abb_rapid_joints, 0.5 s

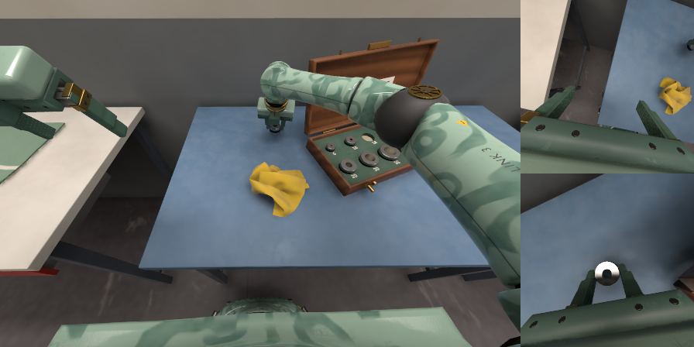R joints 98 7 -97 53 97 -85 87, 691 -76 42, 36 -7 -93, -19 -98 0, 41. L joints 123 69 -78 131 144 -124 107, 409 280 262, 34 0 -94, 0 -100 0, 110. Torso joints 267. Base. Camera 171 -3 444, 60 -2 -80, -4 -100 0
T_ROB_R: MoveAbsJ [97.5,6.7,-97.2,53.4,97.3,-84.6,86.5], vmax, fine, tool0;
T_ROB_R: g_MoveTo 41.3;
T_ROB_L: MoveAbsJ [123.1,68.5,-78.2,131.1,143.6,-124.1,106.9], vmax, fine, tool0;
T_ROB_L: g_MoveTo 110.0;
Set_torso [267.2];
Set_base [0.0,0.0,0.0];

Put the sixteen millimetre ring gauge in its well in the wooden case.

T_ROB_R: MoveAbsJ [107.4,22.3,-100.7,87.4,102.8,-92.4,106.2], vmax, fine, tool0;
T_ROB_R: g_MoveTo 30.8;
T_ROB_L: MoveAbsJ [123.0,68.6,-78.2,131.2,143.6,-124.0,106.9], vmax, fine, tool0;
Set_base [0.1,0.2,0.0];
